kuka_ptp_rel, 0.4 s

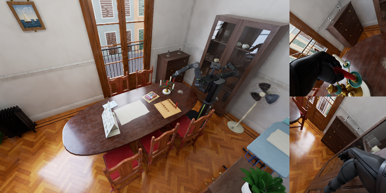R joints 59 134 -67 90 -43 61 133, 215 -645 342, 0 0 -100, 100 0 0, 81, tips 13 -10 103, 18 89 104, 3 90 105, -11 90 102, -24 88 86. L joints 156 -2 147 114 -106 -43 -109, 484 328 321, 4 5 -100, -91 41 -1, 13, tips 12 -27 105, 20 -53 105, 5 -52 105, -8 -36 47, -18 -35 43. Torso joints 705. Base. Camera -795 1778 1497, 63 -41 -66, -52 -85 3

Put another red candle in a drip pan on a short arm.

L: GRIP(16.4)
L: SET_thumb({thumb_x -0.9, thumb_y 17.1, thumb_z 5.2})
L: SET_index({index_x 1.7, index_y -9.5, index_z 2.3})
L: SET_middle({middle_x 0.6, middle_y -9.8, middle_z 3.2})
